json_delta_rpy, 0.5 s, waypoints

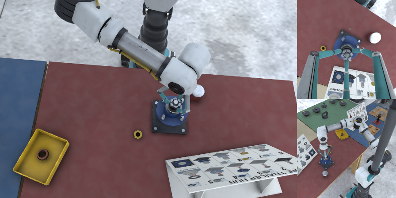R 493 141 154, 0 0 -100, -9 100 0, 42, tips 0 -27 199, 24 14 200, -23 14 199. Base. Camera 942 42 1116, -42 0 -91, -19 98 9

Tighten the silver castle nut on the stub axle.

{"arm": {"position": {"x": -0.5, "y": 0.5, "z": 0.0}, "rotation": {"roll": 0.1, "pitch": 0.0, "yaw": 25.9}, "grip": 0.29, "thumb": {"thumb_x": 0.0, "thumb_y": -5.0, "thumb_z": 1.0}, "index": {"index_x": 3.8, "index_y": 2.2, "index_z": -0.1}, "middle": {"middle_x": -3.9, "middle_y": 2.8, "middle_z": 0.0}}, "base": {"forward": 0.4, "left": 0.5, "turn_left": 0.0}}
